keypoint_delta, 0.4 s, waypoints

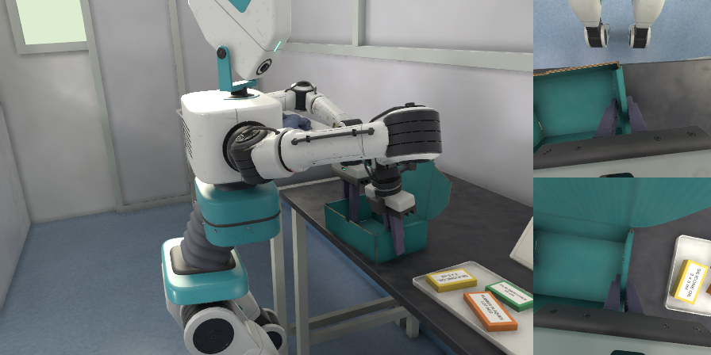R 298 549 1007, 19 98 9, 42 0 -91, 8. L 218 549 1216, 0 100 0, -42 0 91, 22. Base. Camera 575, -2 32 95, 100 5 0

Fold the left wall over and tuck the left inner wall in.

R500502500503500494496500509 L498496505502501494498500503 B500500500
